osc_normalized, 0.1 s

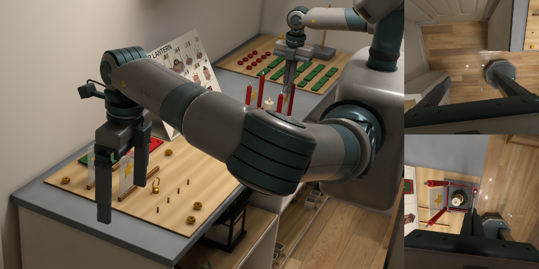R 399 -694 173, 0 4 -100, -100 8 0, 2. L 426 476 392, 0 0 -100, 0 -100 0, 128. Base. Camera -44 1377 1068, 30 -83 -47, -92 -38 8

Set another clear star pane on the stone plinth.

[0.001, 0.000, -0.013, 0.000, 0.000, 0.000, 1.00, 0.000, 0.000, 0.000, 0.000, 0.000, 0.000, -1.00, 0.000, 0.000, 0.000]
